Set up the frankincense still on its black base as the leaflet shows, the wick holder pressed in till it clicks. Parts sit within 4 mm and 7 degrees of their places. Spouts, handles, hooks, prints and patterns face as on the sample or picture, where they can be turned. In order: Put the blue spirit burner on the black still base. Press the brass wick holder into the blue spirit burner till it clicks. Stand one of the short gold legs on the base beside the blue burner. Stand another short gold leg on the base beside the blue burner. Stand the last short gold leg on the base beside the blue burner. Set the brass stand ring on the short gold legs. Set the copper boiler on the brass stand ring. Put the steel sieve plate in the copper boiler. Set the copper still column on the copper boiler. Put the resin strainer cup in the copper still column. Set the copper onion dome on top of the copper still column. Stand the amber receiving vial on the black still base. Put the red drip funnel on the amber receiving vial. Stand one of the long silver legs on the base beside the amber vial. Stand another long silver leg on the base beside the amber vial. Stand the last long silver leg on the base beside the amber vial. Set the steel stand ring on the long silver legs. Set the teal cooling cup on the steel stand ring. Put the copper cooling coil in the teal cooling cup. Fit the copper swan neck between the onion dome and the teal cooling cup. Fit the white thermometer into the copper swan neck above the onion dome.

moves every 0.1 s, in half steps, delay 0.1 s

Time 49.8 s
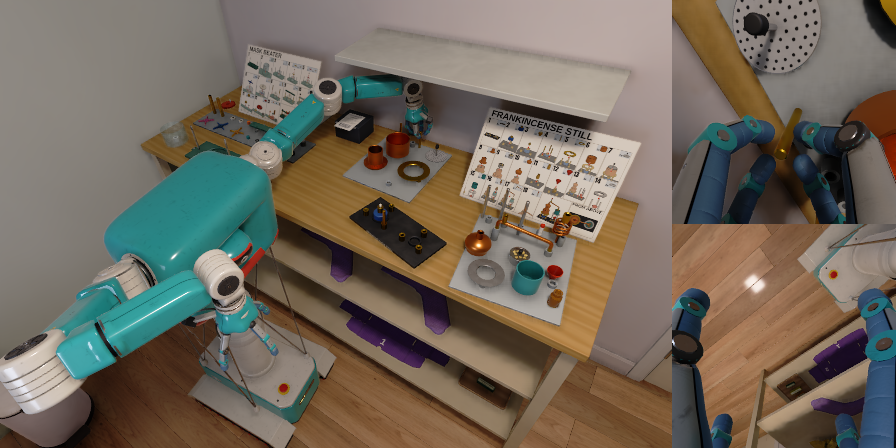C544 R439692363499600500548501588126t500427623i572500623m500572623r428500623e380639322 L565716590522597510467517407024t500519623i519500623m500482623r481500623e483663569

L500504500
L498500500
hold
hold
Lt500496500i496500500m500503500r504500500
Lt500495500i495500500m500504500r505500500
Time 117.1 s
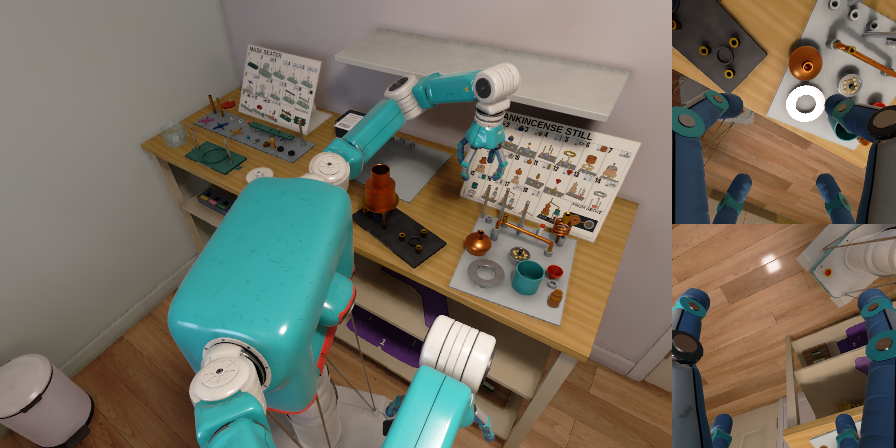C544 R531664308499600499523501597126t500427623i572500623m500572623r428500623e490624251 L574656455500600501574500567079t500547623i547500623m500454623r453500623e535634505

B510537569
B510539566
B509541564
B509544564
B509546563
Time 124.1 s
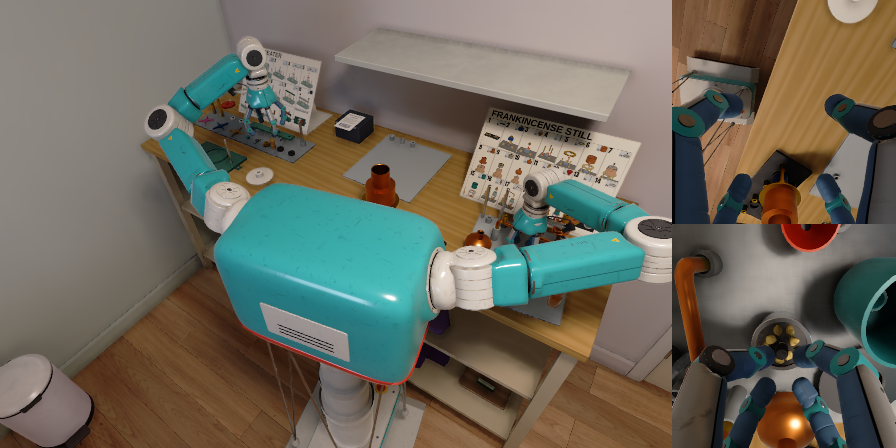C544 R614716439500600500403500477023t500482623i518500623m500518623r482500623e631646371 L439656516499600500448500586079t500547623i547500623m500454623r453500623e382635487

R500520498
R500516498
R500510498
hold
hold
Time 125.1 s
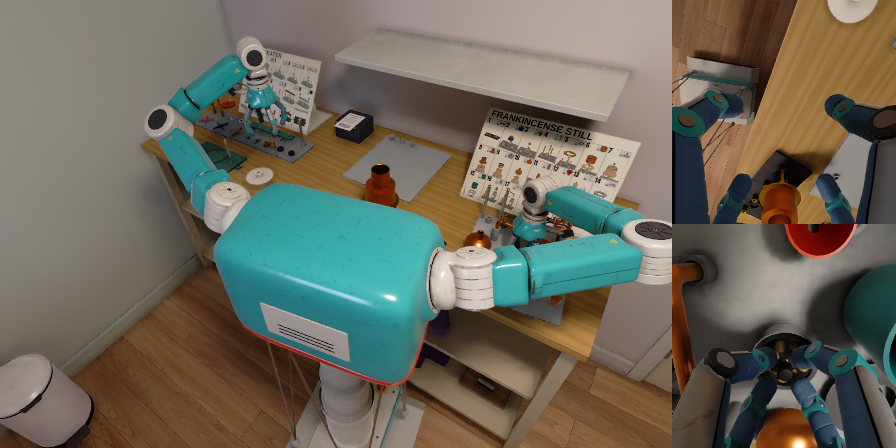C544 R615721439501600500403501477017t500485623i516500623m500516623r484500623e631648372 L439656516499600500448500586079t500547623i547500623m500454623r453500623e382635487

Rt500505500i495500500m500495500r505500500
R498498500t500506500i494500500m500494500r506500500
Rt500501500i494500500m500498500r506500500
Rt500502499i497500499m500497499r502500499
Rt500506496i492500495m500491495r507500495
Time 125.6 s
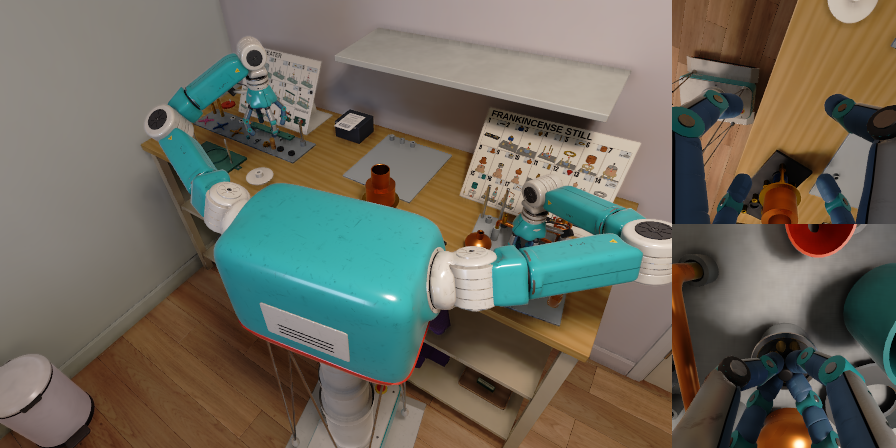C544 R615721439501600500403501477008t500490624i511500625m500512624r490500624e631648372 L439656516499600500448500586079t500547623i547500623m500454623r453500623e382635487

Rt500511494i486500491m500486492r513500492
Rt500512493i484500490m500483490r516500490
Rr515500491
R500490498
R500476500
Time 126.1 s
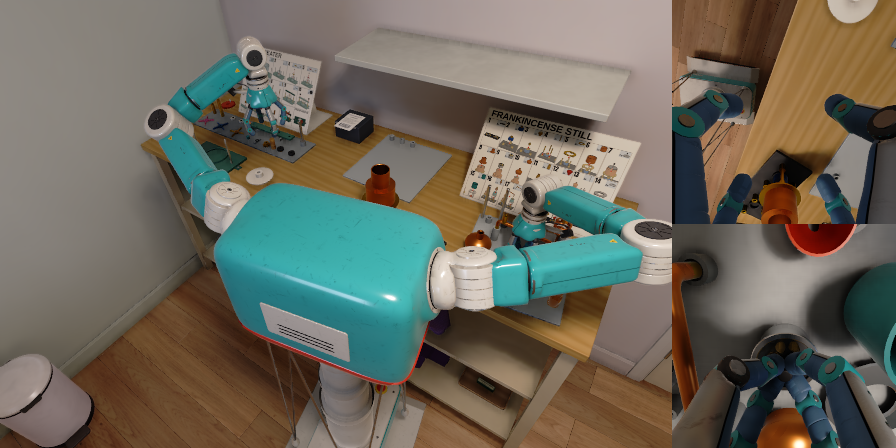C544 R615721439501600500403501477006t500491623i510500623m500510624r491500623e631648372 L439656516499600500448500586079t500547623i547500623m500454623r453500623e382635487

R491458503500496500500
R478442509498492500500
R463432518500490500500
R445430527500488500500
R432432533500488500500
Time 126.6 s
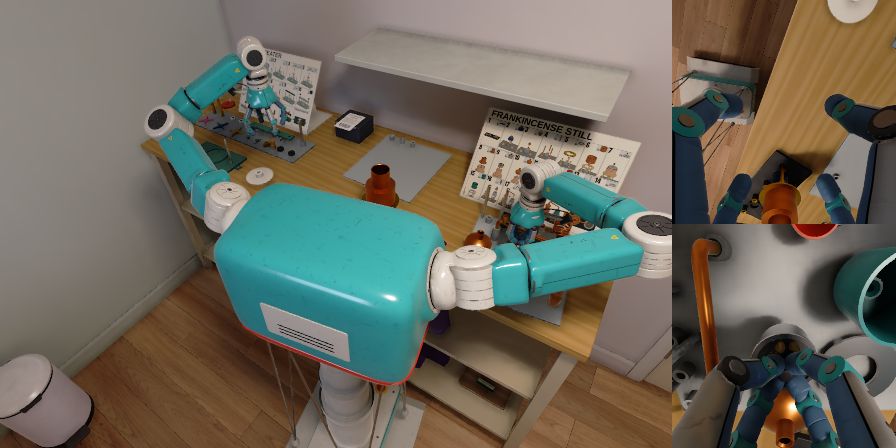C544 R611709442501600499404501473006t500492623i510500623m500510624r491500623e631644374 L439656516499600500448500586079t500547623i547500623m500454623r453500623e382635487

R425438538500486500500
R420444541500486500500
R416448541500486500500
R416450543500486500500e471482578
R415452545500488500500e464480579
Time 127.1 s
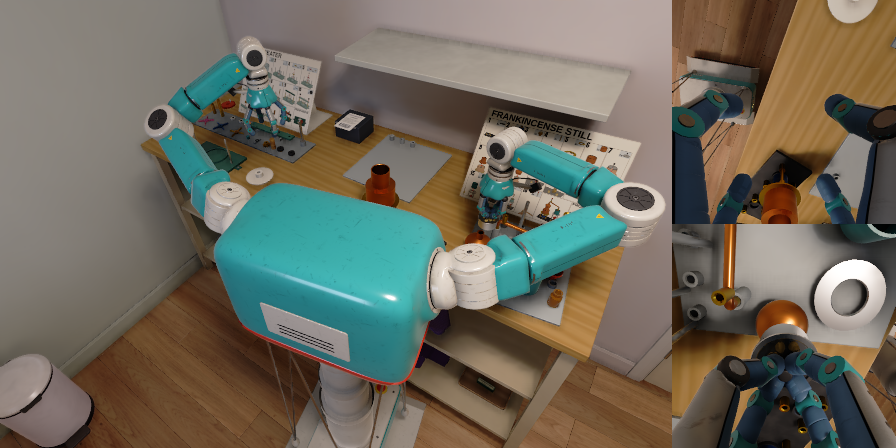C544 R590694453501600500408501461006t500492623i510500623m500510624r491500623e627641391 L439656516499600500448500586079t500547623i547500623m500454623r453500623e382635487

R415454545500488500500e459480578
R414454544500486500500
R415452545502486500500
R418450543502486500500
R417450545500488500500
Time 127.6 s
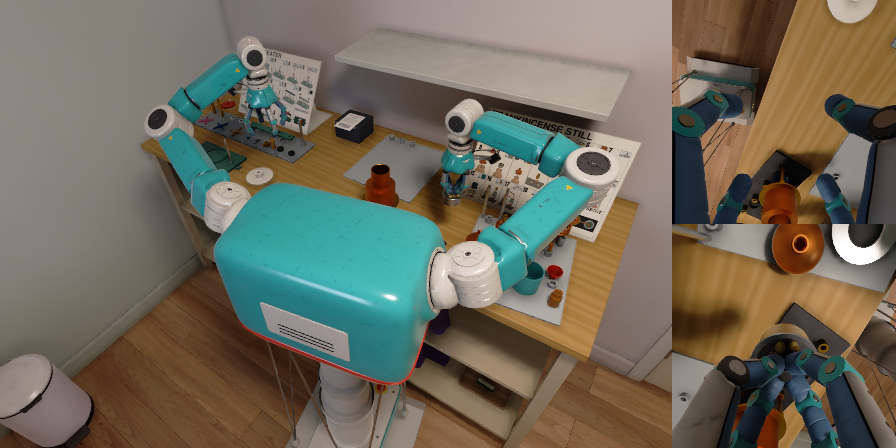C544 R567681466501600500414501449006t500492623i510500623m500510624r491500623e614635413 L439656516499600500448500586079t500547623i547500623m500454623r453500623e382634487

R415452545500488500500
R413458546502486500500
R413464546502486500500
R413472546502486500500
R413482548502488500500
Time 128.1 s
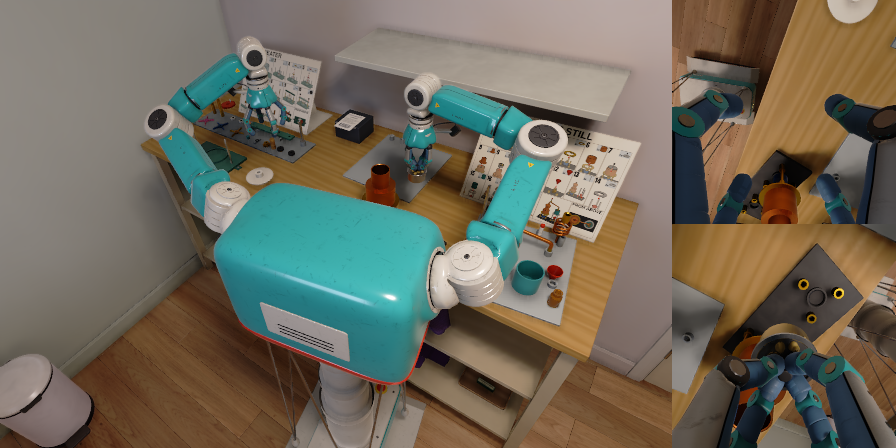C544 R544670479501600500421501439006t500492623i510500623m500510624r491500623e594629430 L439656516499600500448500586079t500547623i547500623m500454623r453500623e382635487

R420494543500490500500
R433502535500492498500
R451506526
R467504517
R482502509502500502500
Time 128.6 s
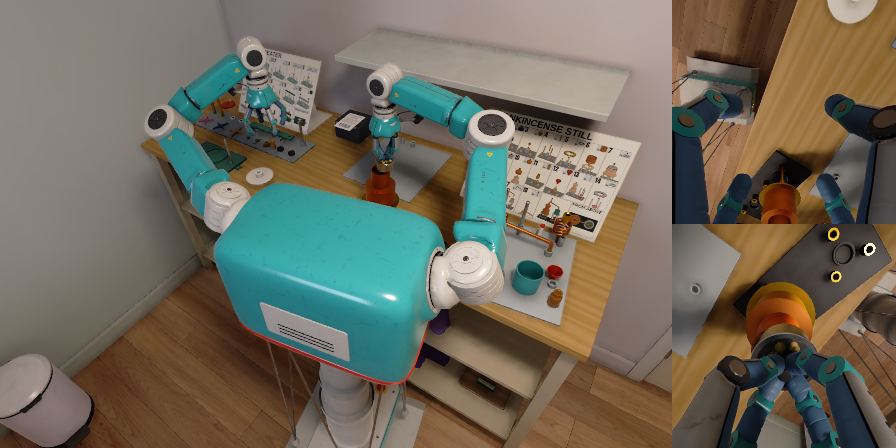C544 R524669490502600500427501432006t500492623i510500623m500510624r491500623e573628440 L439656516499600500448500586079t500547623i547500623m500454623r453500623e382635487

R493500503
hold
hold
hold
hold
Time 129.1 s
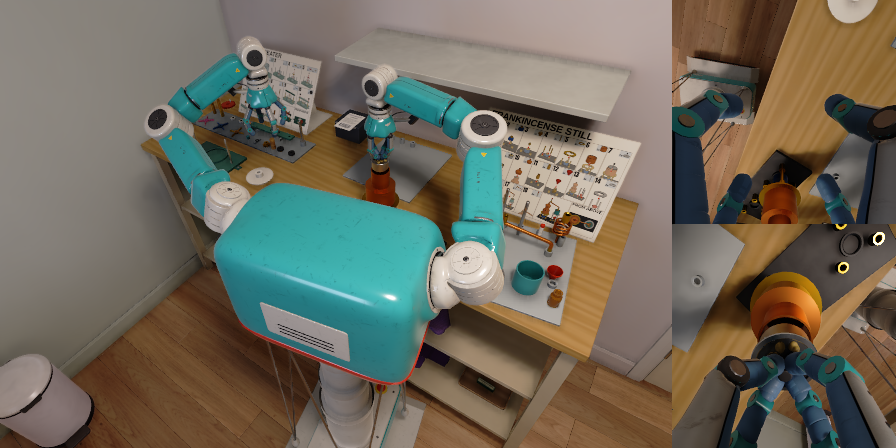C544 R522670492501600501427501432006t500492623i510500623m500510624r491500623e571628440 L439656516499600500448500586079t500547623i547500623m500454623r453500623e382635487

hold
R501498496
hold
hold
hold
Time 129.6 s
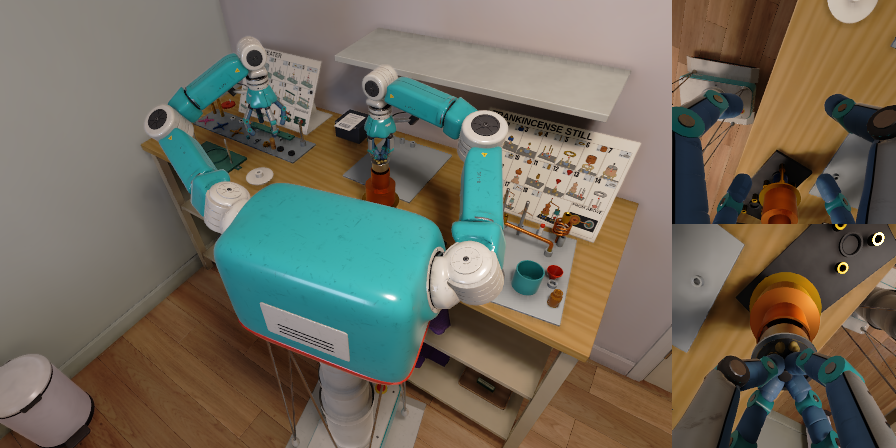C544 R522670492501600501427501432006t500492623i510500623m500510624r491500623e571628440 L439656516499600500448500586079t500547623i547500623m500454623r453500623e382635487

R500498500498500500500
R500500500496500499500
R500504500496500499500
R500506500
R500508498
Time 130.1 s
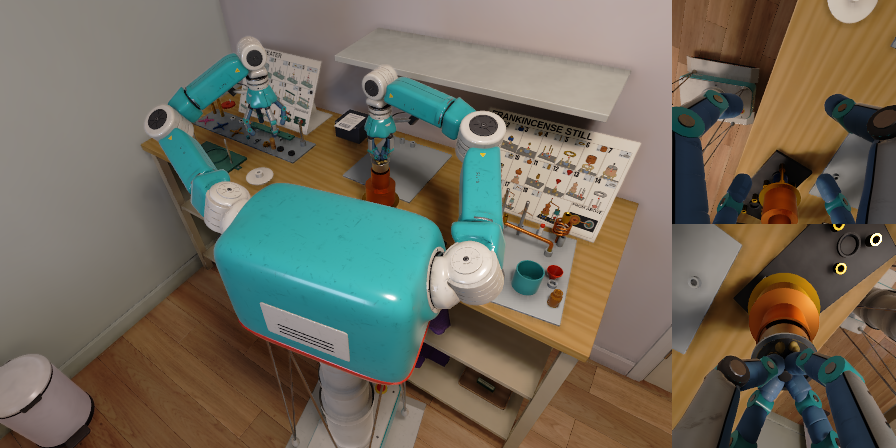C544 R522671492501600499427500432006t500492623i510500623m500510624r491500623e570629441 L439656516499600500448500586079t500547623i547500623m500454623r453500623e382635487

R498508498
R498508498
R498508498
R500508498
R500508498
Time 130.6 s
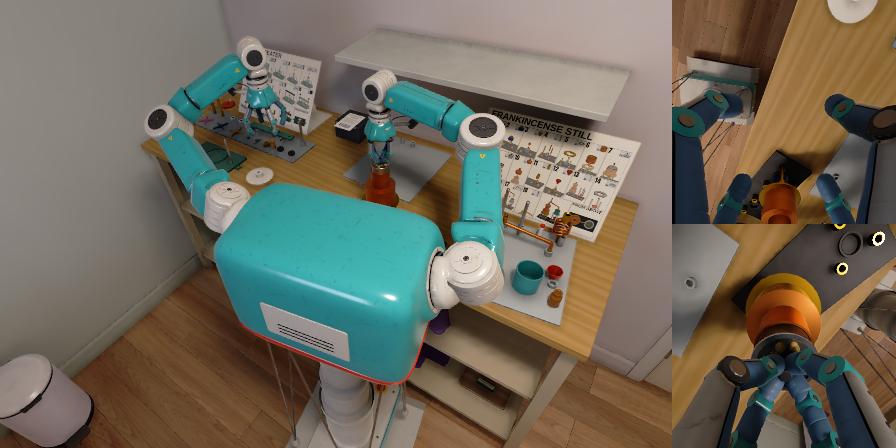C544 R522674492501600498427500432006t500492623i510500623m500510624r491500623e570630441 L439656516499600500448500586079t500547623i547500623m500454623r453500623e382635487

R500508498
R500508498
R500508498
R498508498t500510494m500483489r514500492
R498508498
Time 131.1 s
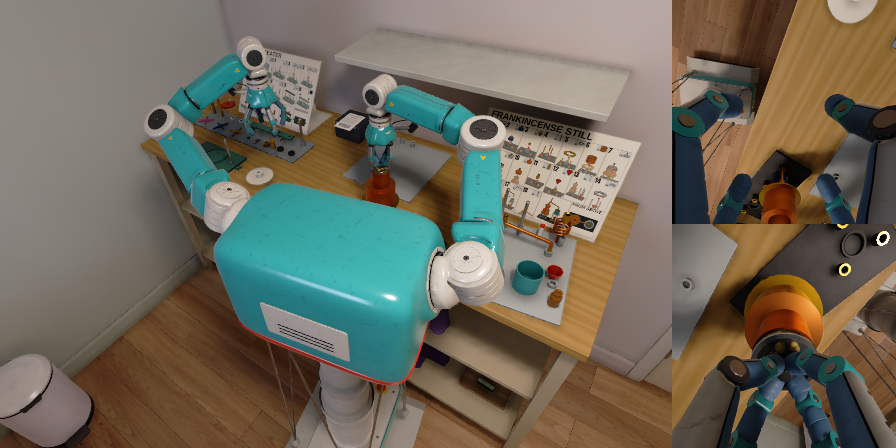C544 R522677492501600498427500432006t500492623i510500623m500510624r491500623e571632441 L439656516499600500448500586079t500547623i547500623m500454623r453500623e382635487

R498508498
hold
hold
Rt500509495i486500492m500485492r512500493
R500496500t500504498i493500497m500493497r506500497
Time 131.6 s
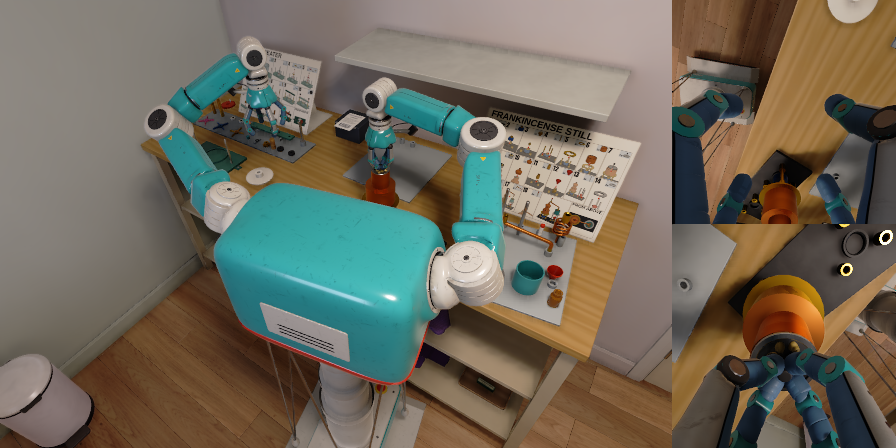C544 R522679492501600498426500432005t500491623i510500623m500510623r491500623e572633442 L439656516499600500448500586079t500547623i547500623m500454623r453500623e382635487

Rt500499500i501500500m500501500r499500500
Rt500498500i502500500m500502500r498500500
R498498498t500497500i503500500m500503500r497500500
R498496498t500496500i504500500m500503500r496500500
R498486498t500491500i509500500m500509500r491500500
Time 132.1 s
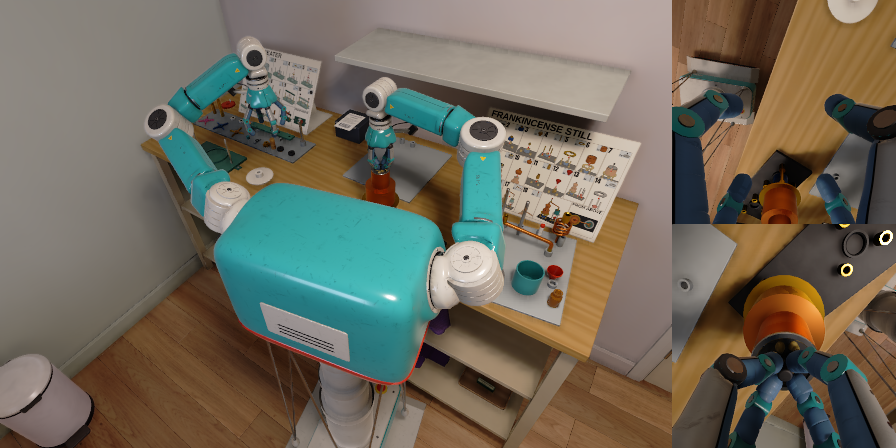C544 R522678492501600498427500432010t500489623i512500624m500513624r488500623e571633442 L439656516499600500448500586079t500547623i547500623m500454623r453500623e382635487

R501472496t500489500i511500500m500510500r489500500
R512458492
R529452485
R547462471t500498500
R563480462
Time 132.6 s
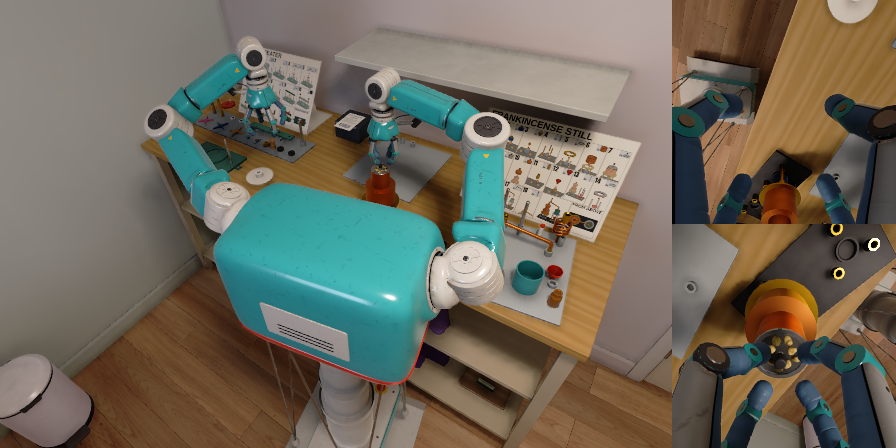C544 R525671490501600499426500432032t500478623i523500624m500522623r478500623e574629440 L439656516499600500448500586079t500547623i547500623m500454623r453500623e382635487

R576504456
R583522453
R581536453
R579546454
R574552458
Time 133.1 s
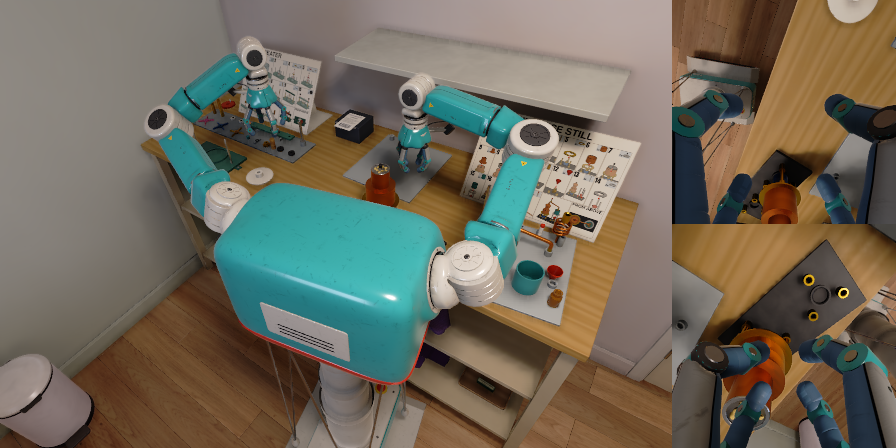C544 R545673479501600499427500432033t500477623i524500624m500523624r477500623e596631430 L439656516499600500448500586079t500547623i547500623m500454623r453500623e382635487

R572556457
R572558457
R572558457500500502500
R570558459
R570560459
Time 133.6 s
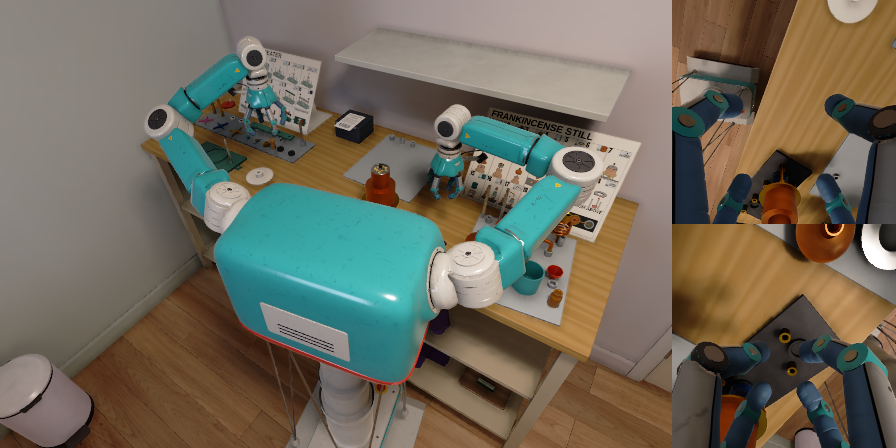C544 R566690467501600499427500432033t500477623i524500624m500523624r477500623e614640415 L439656516499600500448500586079t500547623i547500623m500454623r453500623e382635487

R569558461
R569556463
R561550466
R550540470
R536526480
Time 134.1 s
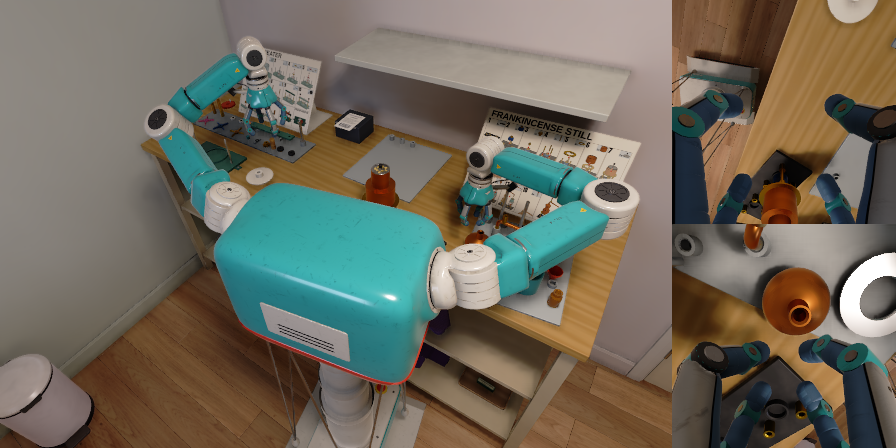C544 R584706457500600498427499432033t500477623i524500624m500523624r477500623e625647399 L439656516499600500448500586079t500547623i547500623m500454623r453500623e382635487

R522516488502500500500
R511506494
R503500496
hold
hold
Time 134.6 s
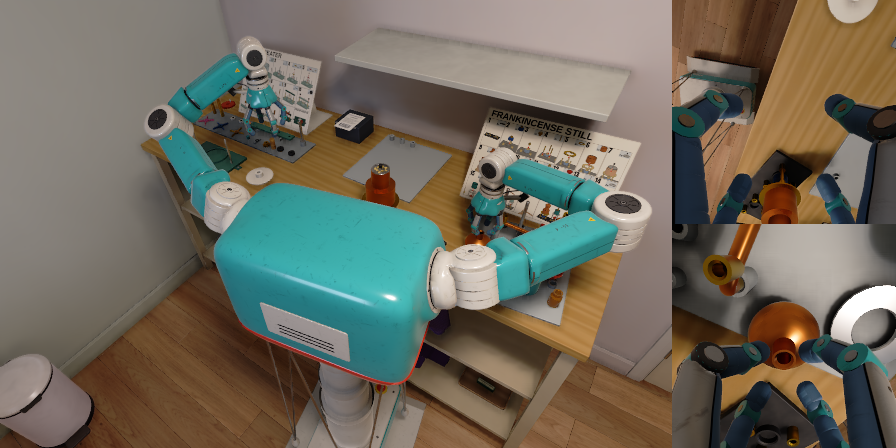C544 R590711454500600499427500432033t500477623i524500624m500523624r477500623e627649393 L439656516499600500448500586079t500547623i547500623m500454623r453500623e382635487

R498506500500500498500
R498514500501500496500
R498520500
R498522500
R500518500
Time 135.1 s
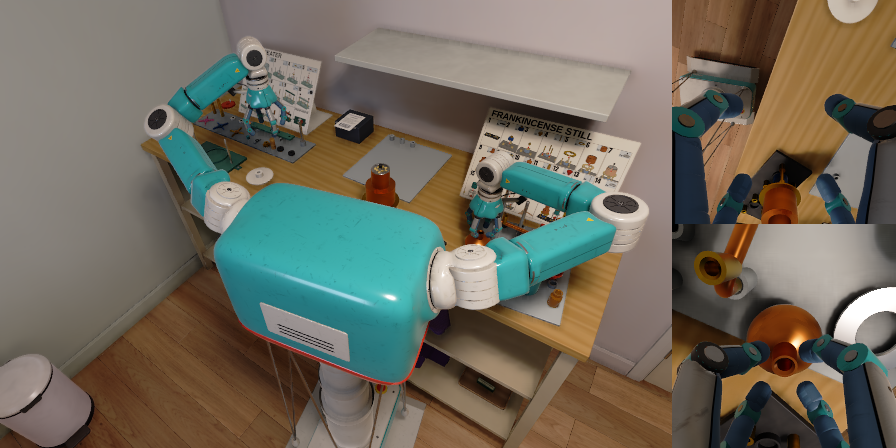C544 R590714454502600499427501432033t500477623i524500624m500523624r477500623e627650394 L439656516499600500448500586079t500547623i547500623m500454623r453500623e382635487

R500510500
hold
R498500498
hold
hold
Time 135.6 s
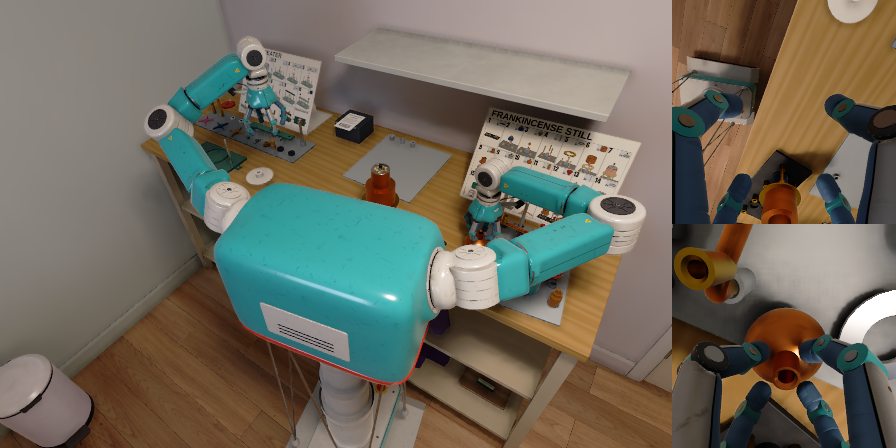C544 R590717454502600499427501432033t500477623i524500624m500523624r477500623e627652394 L439656516499600500448500586079t500547623i547500623m500454623r453500623e382635487

Rt500505500i495500500m500495500r504500500
R500496498t500506500i494500500m500494500r505500500
Ri494500500r505500500
Rt500506500i494500500m500494500r505500500
Rt500506500i494500500m500494500r505500500
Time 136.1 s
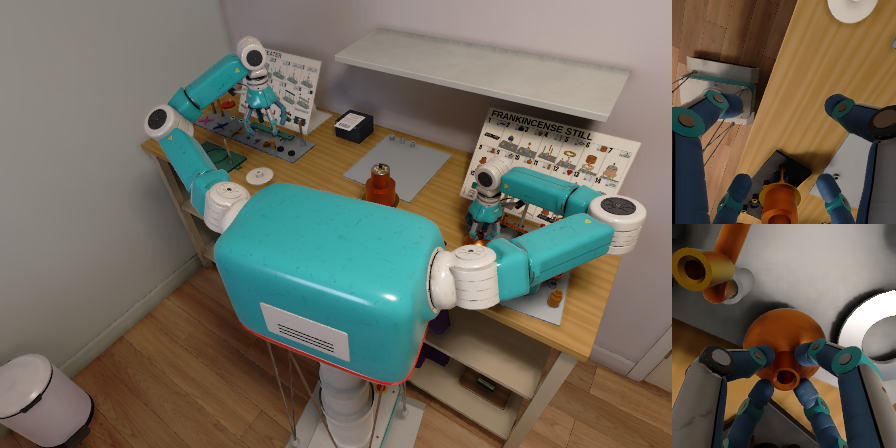C544 R590717454502600499427501432024t500482623i519500624m500519624r480500623e627652394 L439656516499600500448500586079t500547623i547500623m500454623r453500623e382635487

Rt500506500i494500500m500494500r505500500
Rt500501499i498500499m500498499r506500500
Rt500500499r506500500
Rt500507497i491500496m500490496r506500497
Rt500512495i484500493m500485493r511500493
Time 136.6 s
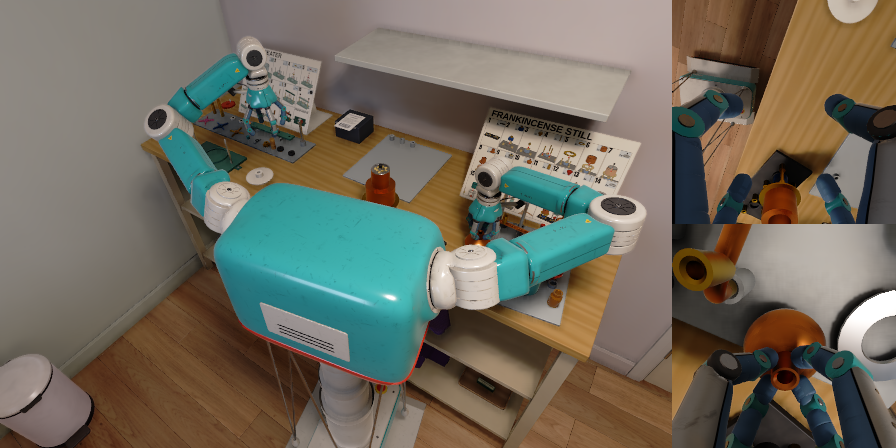C544 R590717454502600499427501432019t500484624i517500624m500516624r485500624e627652394 L439656516499600500448500586079t500547623i547500623m500454623r453500623e382635487

R498496498i483500492m500485493r511500493
R498484500m500485493
R496468501
R489446506
R478428512i484500492m500484492r511500494
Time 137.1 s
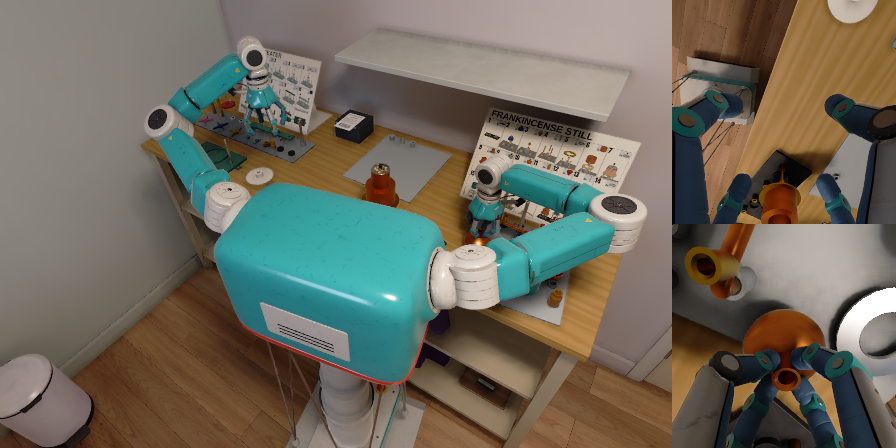C544 R590714454502600499427501432016t500487624i515500624m500515624r486500623e627651394 L439656516499600500448500586079t500547623i547500623m500454623r453500623e382635487

R460420522t500511495i482500491m501482491r513500493
R446418530t500512494i481500490m501481490r515500492
R438422534t500513493i480500489m501480489e466460557
R433426537m501480489
R429428539m501480489
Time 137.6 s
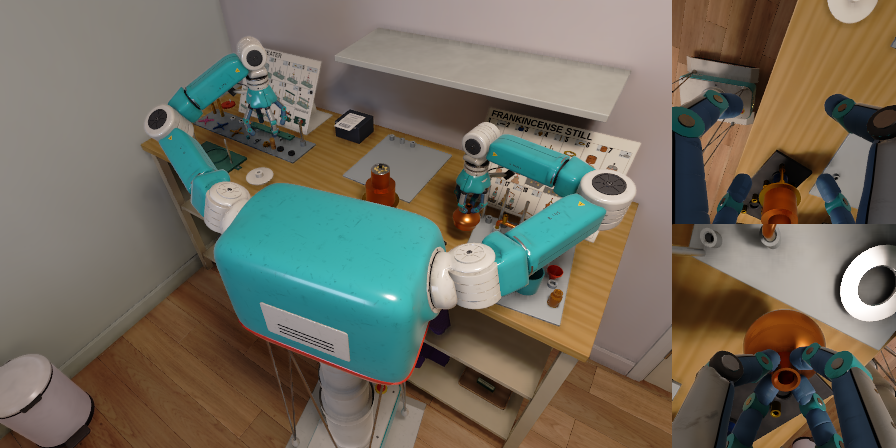C544 R578694461502600499427501432015t500487624i515500624m500515624r486500623e621642404 L439656516499600500448500586079t500547623i547500623m500454623r453500623e382635487

R428430541m501480489
R428432541
R426432540
R426432540
R426434540
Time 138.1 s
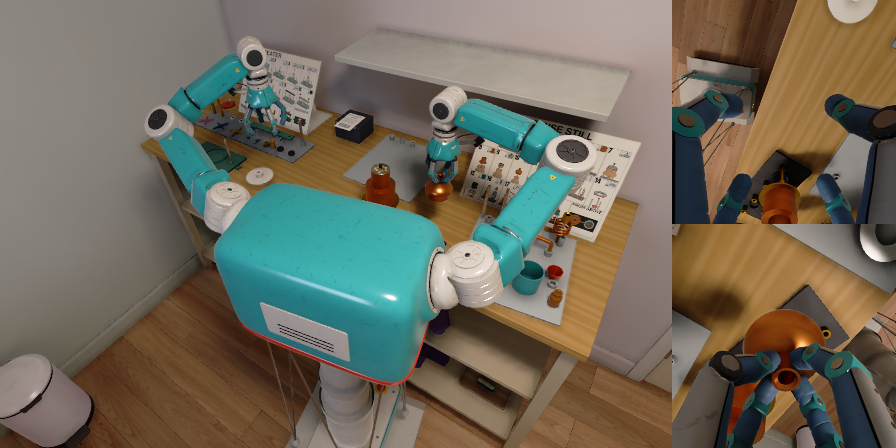C544 R559676473502600499427501432015t500487623i515500624m500515624r487500623e607632421 L439656516499600500448500586079t500547623i547500623m500454623r453500623e382635487

R424440542
R420444543m501480489
R416456543m501480489
R414470540m501480489
R424488532m502480489
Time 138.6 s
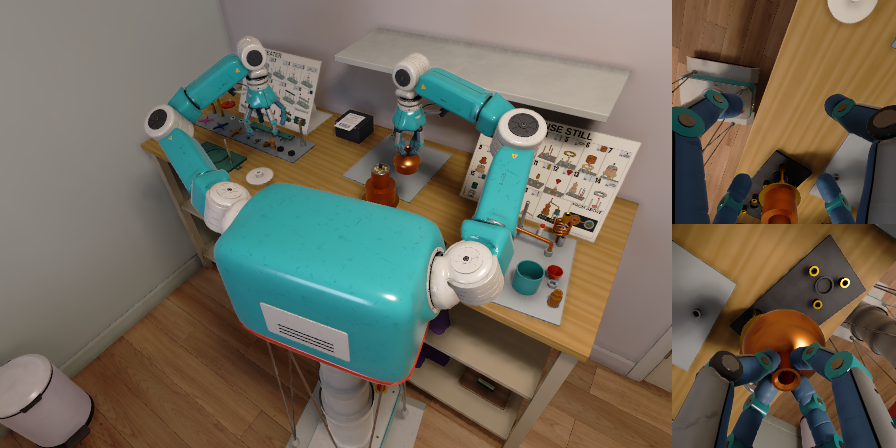C544 R537660485501600499427500432015t500487623i515500624m500515624r487500623e584624434 L439656516499600500448500586079t500547623i547500623m500454623r453500623e382635487

R437500524m502480489
R455506515m502480489
R472506508i480501489m502480489
R489502504i480501489m502480489
Ri480501489m502480489
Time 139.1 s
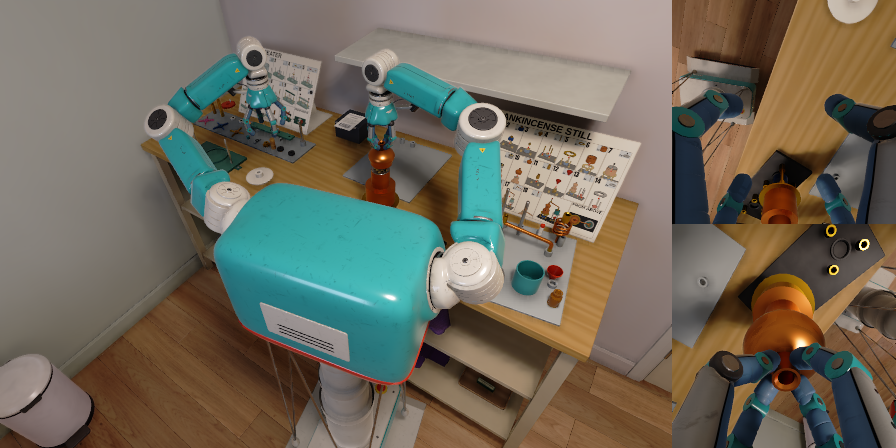C544 R522661491502600499427501432015t500487623i515500624m500515624r487500623e568623439 L439656516499600500448500586079t500547623i547500623m500454623r453500623e382635487

Ri480501489m502480489
Ri480501489m502480489r515501491
R498498498i480501489m502480489r515501491
R498502498498500500500i480501489m502480489r515501491
R498506498494500497500i480501489m502480489r515501492
